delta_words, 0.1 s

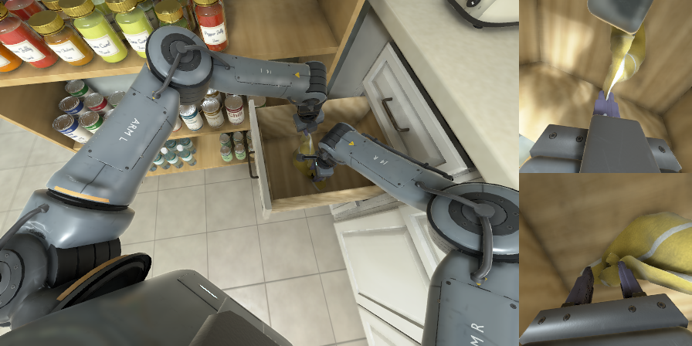R 234 679 260, 2 100 0, -6 0 100, 45. L 191 584 406, 24 96 15, -92 27 -27, 3. Base. Head 31 69. Camera 1184, 0 93 36, 100 0 0

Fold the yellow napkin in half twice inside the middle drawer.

R right 1 up 1 tipaway 1 cw 7 tipleft 1 L right 0 tipaway 0 close 2 B500500500
